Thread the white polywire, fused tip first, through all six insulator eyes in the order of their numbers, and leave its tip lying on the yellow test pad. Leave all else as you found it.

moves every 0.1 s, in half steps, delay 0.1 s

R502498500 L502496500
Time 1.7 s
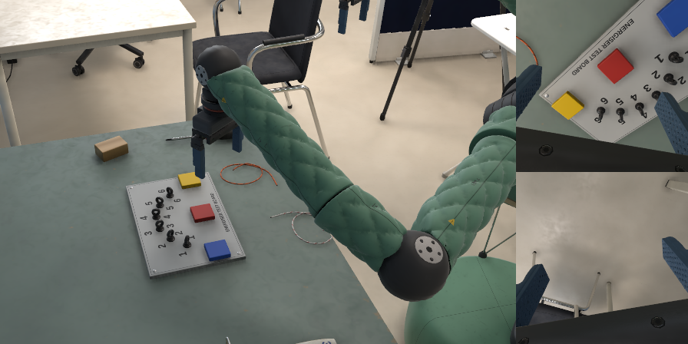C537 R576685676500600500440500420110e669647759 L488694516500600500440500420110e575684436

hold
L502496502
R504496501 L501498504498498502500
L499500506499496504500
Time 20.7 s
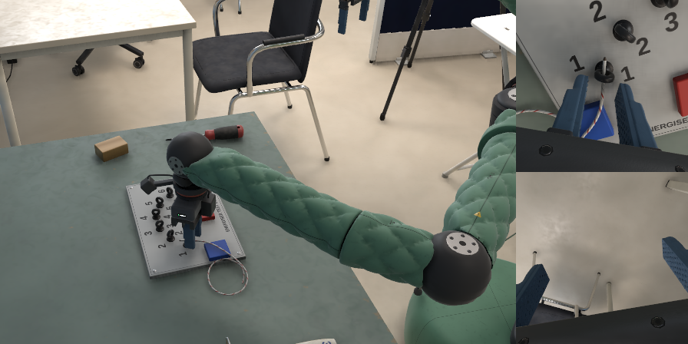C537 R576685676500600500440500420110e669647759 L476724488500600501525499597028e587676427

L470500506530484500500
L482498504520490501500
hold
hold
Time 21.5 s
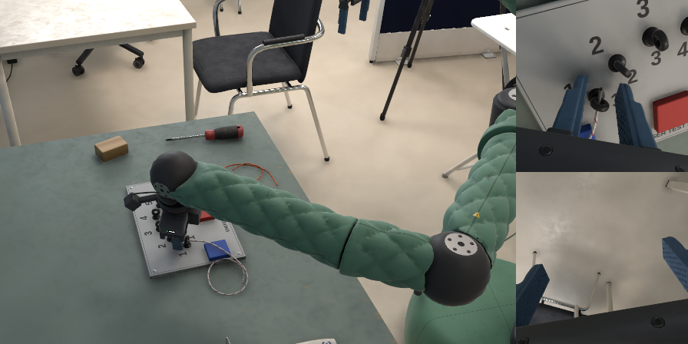C537 R576685676500600500440500420110e669647759 L469725489498597524512476596028e587676427

hold
hold
L502496500500500502500
L500494500502498512500e502506498
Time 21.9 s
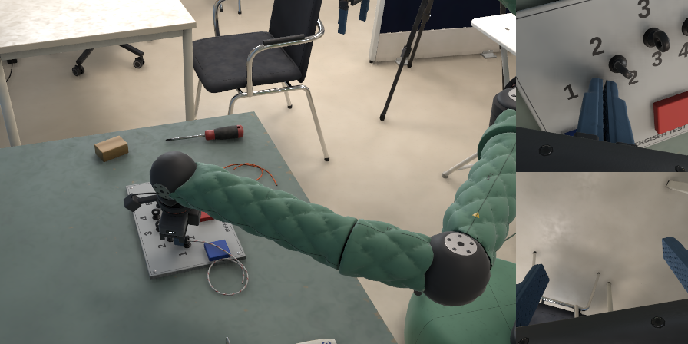C537 R576685676500600500440500420110e669647759 L469725489498597524512476596002e587676427

L498492498501494520500
L496492499501494526500
L496490499501494526500
L496490499501494526500
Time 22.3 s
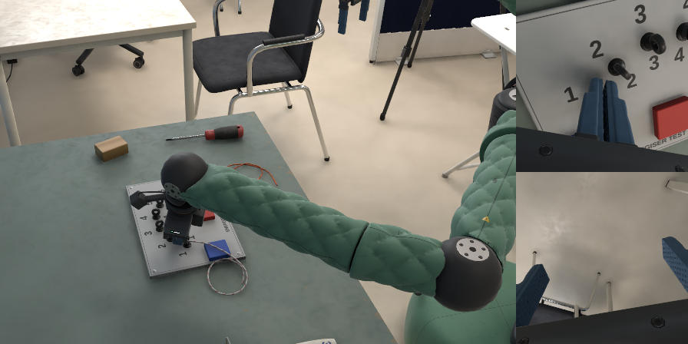C537 R576685676500600500440500420110e669647759 L468725489485596525512477596002e592677424

L496490499501494526500
L490488499500492528500
L484484498500492530500
L482484500501496520500e498508500
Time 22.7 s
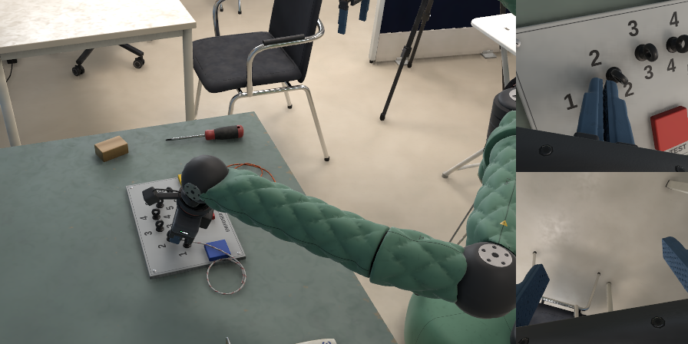C537 R576685676500600500440500420110e669648759 L466723489465591524512479597002e600676421

L482488500
L480490501
L482492500
L490492501
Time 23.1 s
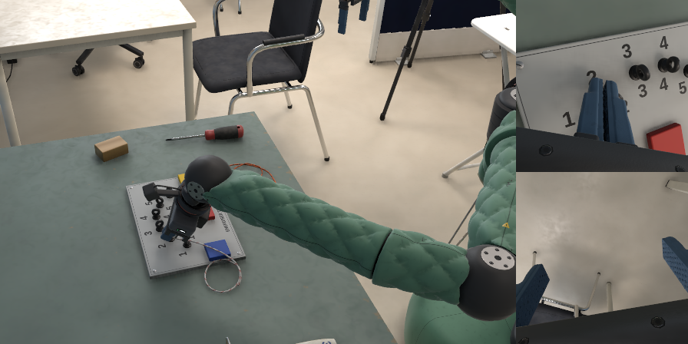C537 R575686676500600500440500420110e669647759 L461721489457587524512479597002e599677421

L498494500500500500520
hold
hold
hold
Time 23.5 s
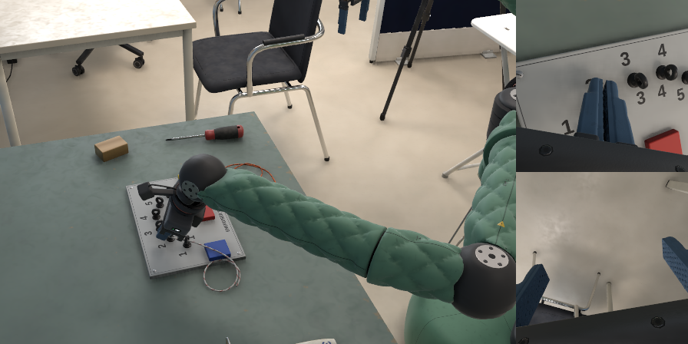C537 R576685676500600500440500420110e669647759 L460721489457587524512479597010e598677422

hold
hold
hold
hold
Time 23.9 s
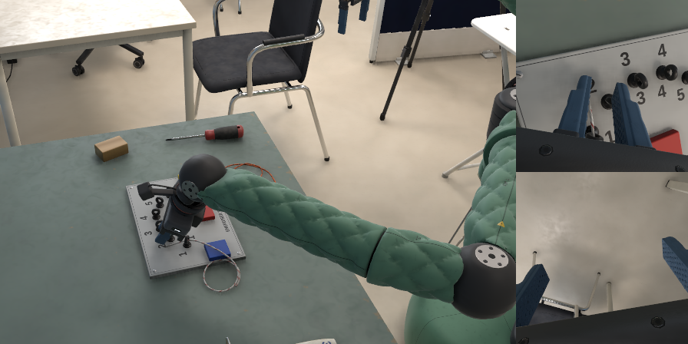C537 R576685676500600500440500420110e669647759 L460721489457587524512479597022e598677422

L511494495500496488493
L521496487501490478500
L523496487501488474500
L521496489500488472500
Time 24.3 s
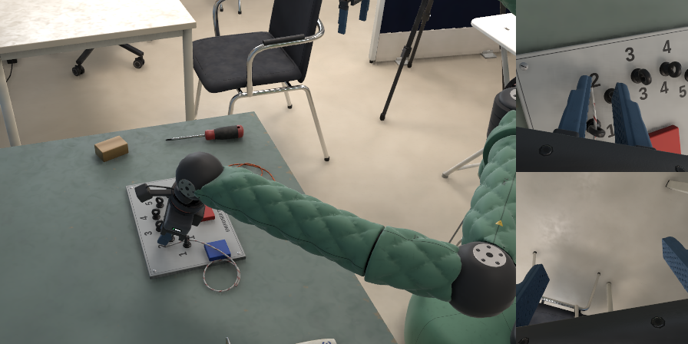C537 R576685676500600500440500420110e669647759 L461721487464591523506478597018e597677422

L518500496500488472500
L516508502498490472500
L517512504498490472500
L515508504501490474500
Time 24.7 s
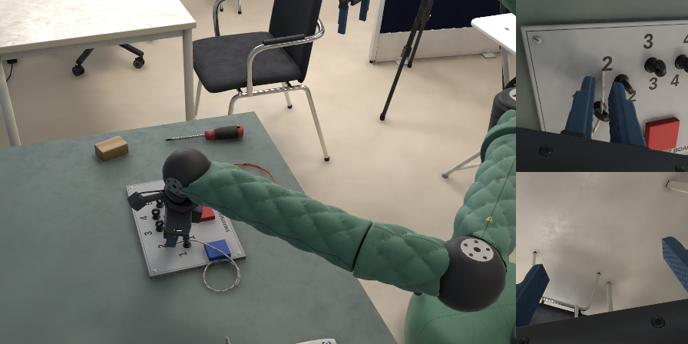C537 R576685676500600500440500420110e669647759 L465722486482596520493478597015e591676425

L510502503500492484500
hold
L504494499500500500500
L502494500
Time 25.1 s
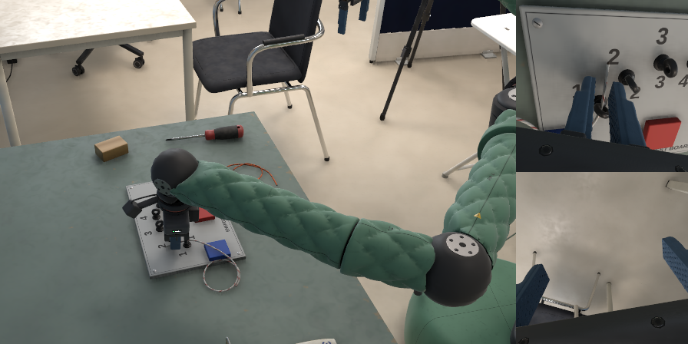C537 R575686676500600500440500420110e669647759 L467724487493598520485480597015e588676427

L502496500500500498500
L502500502495498491500
L502504502488498483500
L502506504485496478500
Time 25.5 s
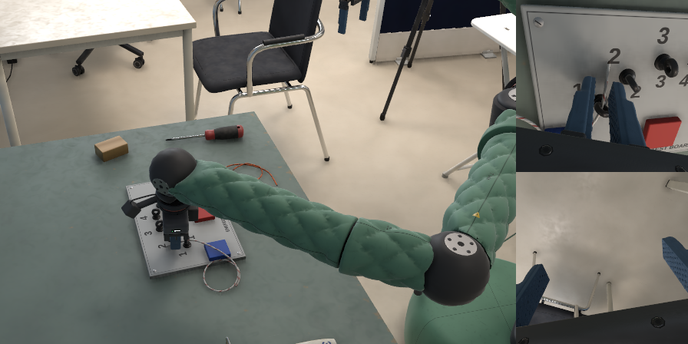C537 R576685676500600500440500420110e670647759 L467724487496598518484481597015e586676428

L502504504485496478500
R504496501 L502502502485496478500
L502500502485496480500
L502498502490498487500
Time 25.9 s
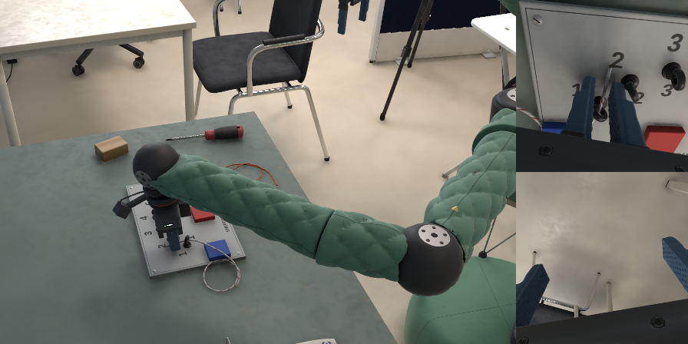C537 R575686676500600500440500420110e669647759 L467726487510599509480493598015e577677434

R502498500
L504496499
L504496499500500500485
R504498499
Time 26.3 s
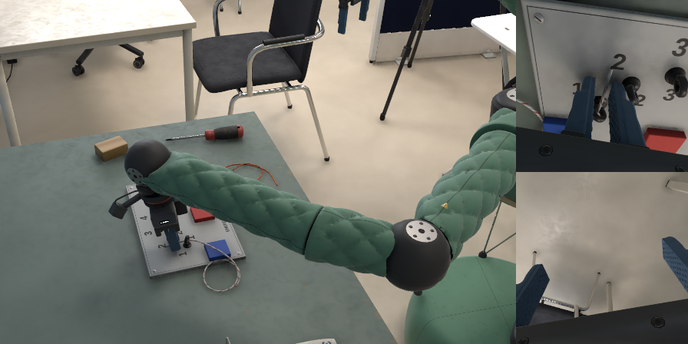C537 R576685676500600500440500420110e670647759 L467726487518598504478500598015e574678436

L502496502
hold
L502496502500502502500
L504494501501512506500
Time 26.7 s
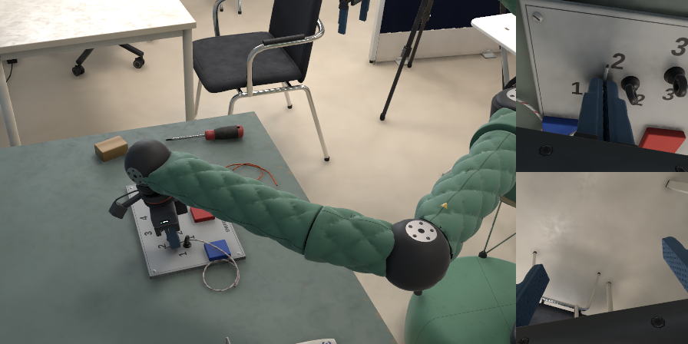C537 R576686676500600500440500420110e670647759 L467726487518598504478500598002e574678436

L506494503501522510500
L509492505500524512500
L509490505500524512500
L509490505502526512500
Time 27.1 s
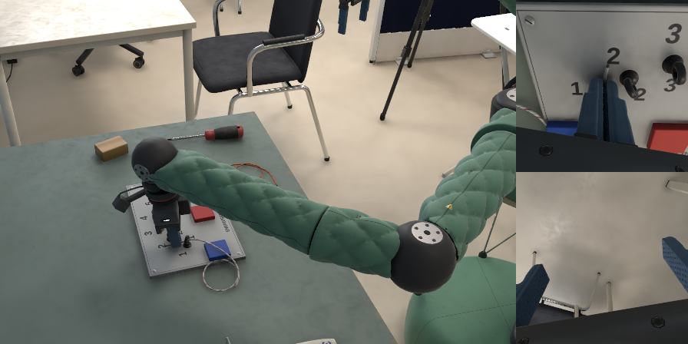C537 R576685676500600500440500420110e670647759 L468726488512599502491499600002e576677434

L509492507502526512500
L507492507502528512500
L504492503502530514500e505506493
L504492503500530514500
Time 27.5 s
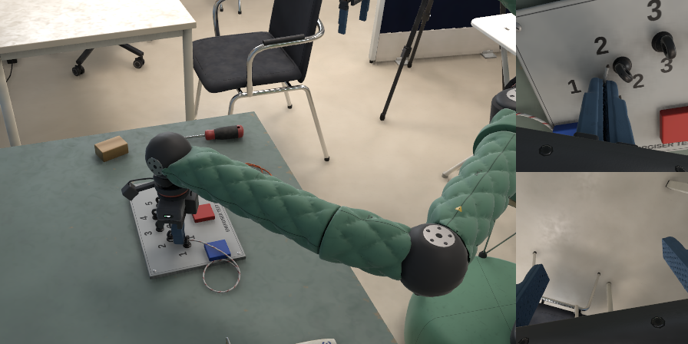C537 R576685676500600500440500420110e670647759 L469725489504600501512498599002e580676432

L503492506500528512500
L502494502501518508500
L502496502
hold
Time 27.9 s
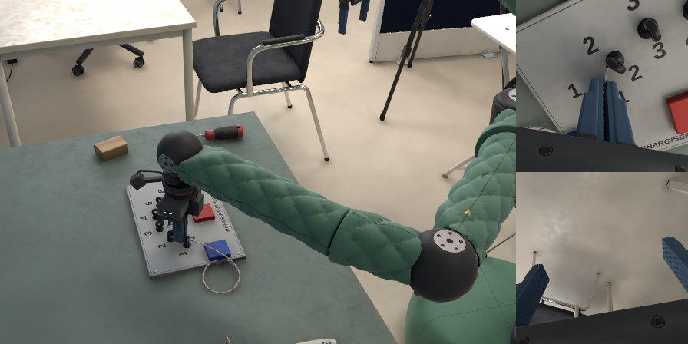C537 R576685675500600500440500420110e669647759 L469724490495600501531500595002e584677429

L502496502
L502496502500502500500
L502496504500506502500
L503496508501510504500
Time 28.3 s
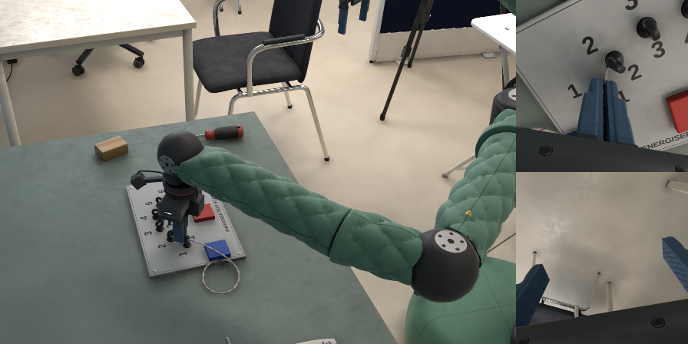C537 R576686676500600500440500420110e669648759 L469724490495600502532500595002e584677429

L501496506500514502500
L500496502500516500500
L496496502500518500500
L494496503500520500500
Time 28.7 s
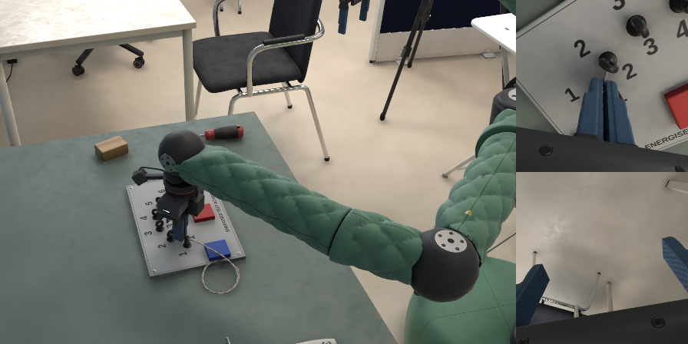C537 R576686676500600500440500420110e670648759 L469724491494600502541500591002e584677429

L492496501500520500500
L494496501500520500500
L496496501
L500496500500504500526
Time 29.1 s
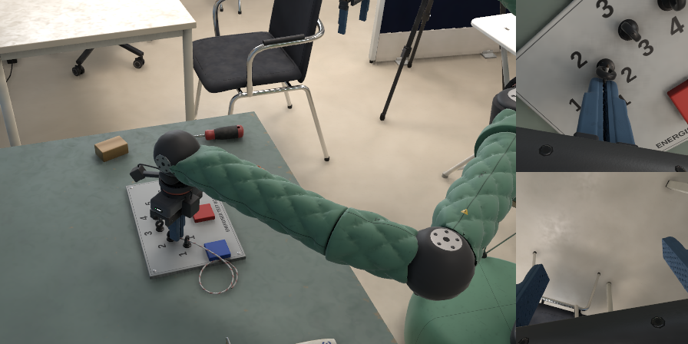C537 R576686676500600500440500420110e669647759 L467724491495600503555500584002e582677430

hold
hold
hold
hold
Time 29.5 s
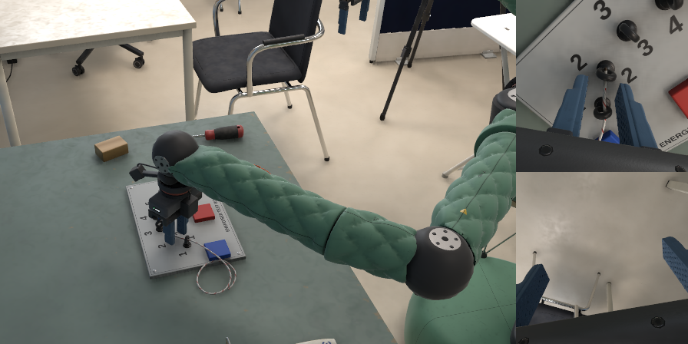C537 R576685676500600500440500420110e669647759 L467724491495600503556500583028e582677431

hold
hold
hold
hold
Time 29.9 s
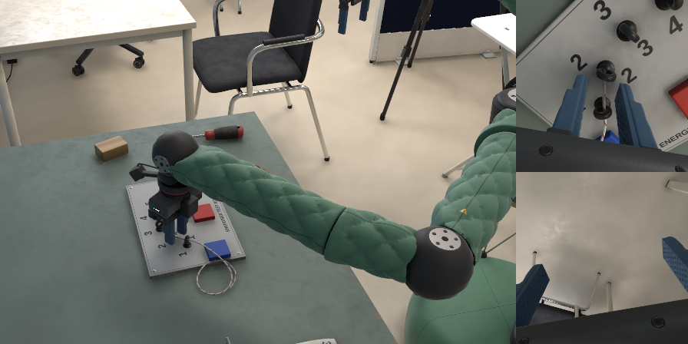C537 R576685676500600500440500420110e670647759 L467724491495600503556500583028e582677431

hold
hold
hold
hold
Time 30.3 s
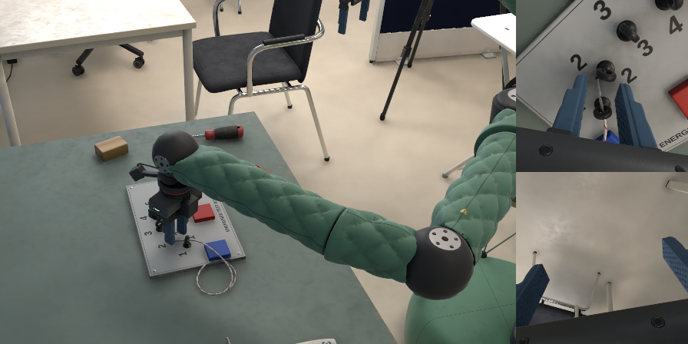C537 R576685676500600500440500420110e669647759 L467724491495600503556500583028e582677431

hold
hold
hold
L502476502500504500500
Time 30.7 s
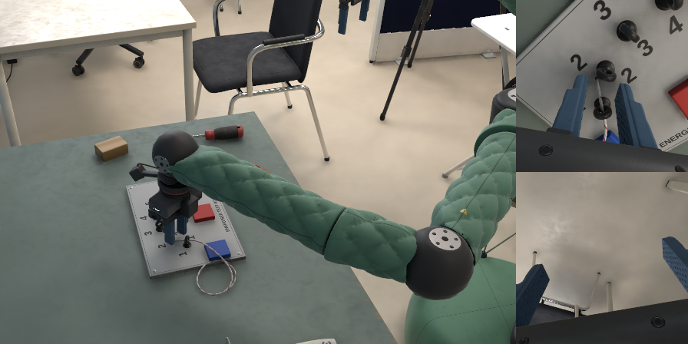C537 R576685676500600500440500420110e669647759 L467724491495600503556500583028e582677431

L506458497500512500500
L517458474498518498500
L528468448498522498500
L534482433498524498500e530504480
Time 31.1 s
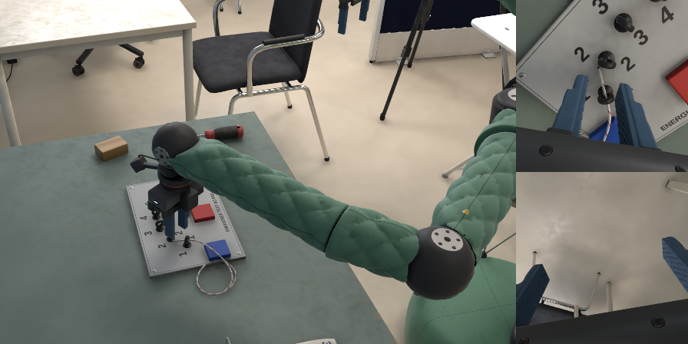C537 R576686676500600500440500420110e669647759 L468718489496600503562500578028e583676430

L537496429498524498500
L537504427498524498500
L536510431498522496500
L531520442498520496500
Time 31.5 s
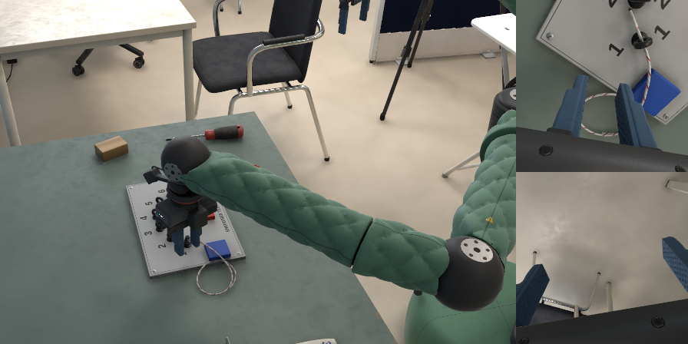C537 R576685676500600500440500420110e670647759 L475717473498600502576500565028e593676424

L524528453498518498500
R502498502 L518528465498516500500
L511520478498510500500
L507508493
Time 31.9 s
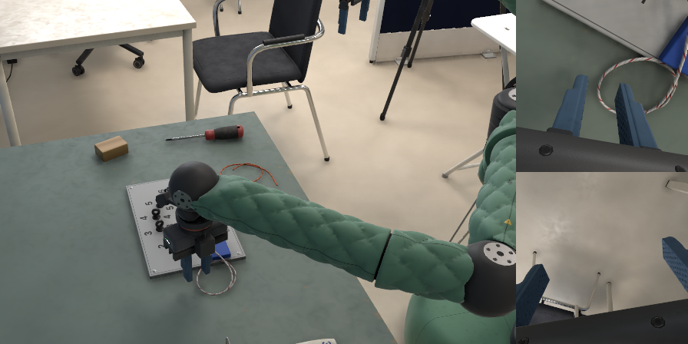C537 R576686676500600500440500420110e670648759 L480723463500600501584500554028e600675421

L504500499500502500500
hold
L502496500
L502498500500500500490
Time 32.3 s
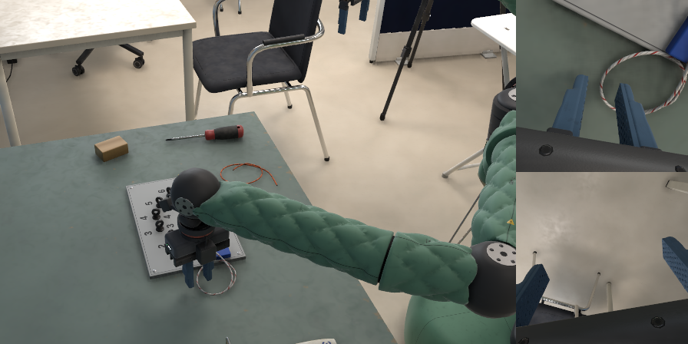C537 R576686676500600500440500420110e670648759 L481725461500600500585500552028e601675420

R502496500 L502510502498504500500
L502522502498506500500
L502520502e487506506
L502510500500502500500e487508506
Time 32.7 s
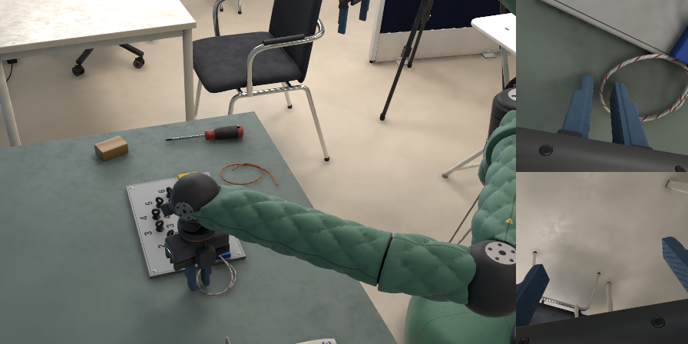C537 R576685676500600500440500420110e669648759 L481729462500600499587500550018e601674420

hold
hold
L504496501500500500482
hold
hold
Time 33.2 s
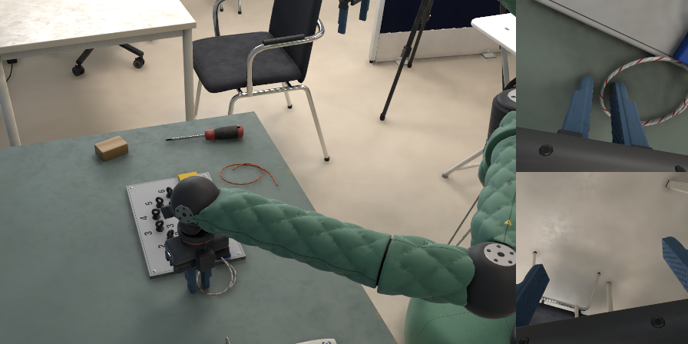C537 R576685676500600500440500420110e669648759 L481730462500600499587500549018e601675420

L502496500
L500494500
L498486500500504502500
L494476501500510502500
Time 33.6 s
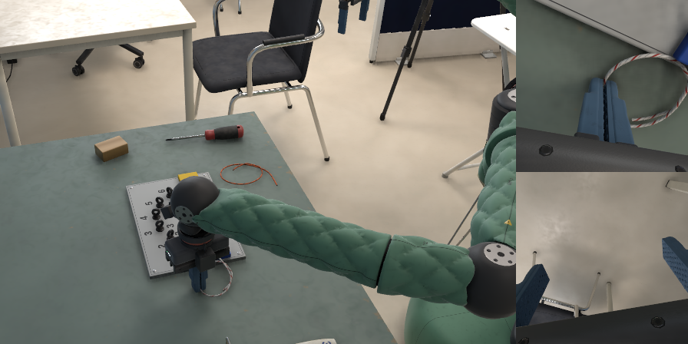C537 R576685676500600500440500420110e669648759 L481730462500600499587500549001e601675420

L486470502500516500500
L478468505500520500500
L471474512500522500500
L466482516500522500500
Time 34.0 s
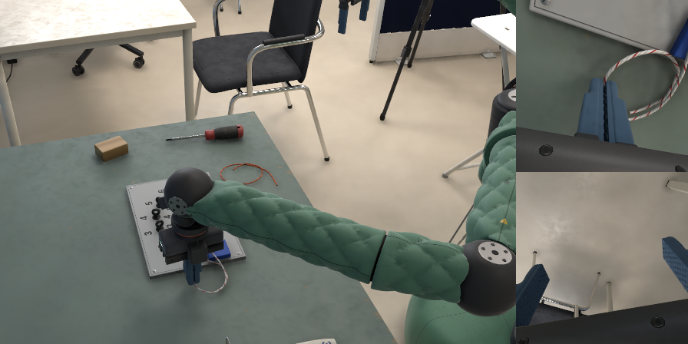C537 R576685676500600500440500420110e669648759 L477725462500600500592500539001e598675422

L465490523500522500500
L467494522500520500500
L467498524498520500500
L469502524498522500500
